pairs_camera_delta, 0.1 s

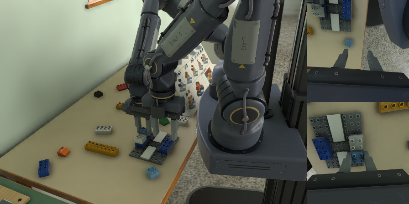R -33 105 1018, 7 86 50, -89 -17 42, 30. L 34 91 808, 7 87 49, 89 17 -42, 48. Base. Camera 639, -7 -87 -49

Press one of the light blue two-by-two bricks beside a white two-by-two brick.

R: position x=+1 y=+4 z=+0 rotation rx=+0.0 ry=+0.0 rz=+0.1 grip=-30 | L: position x=+0 y=+0 z=+0 | base forward=+0 left=+0 turn_left=+0.0
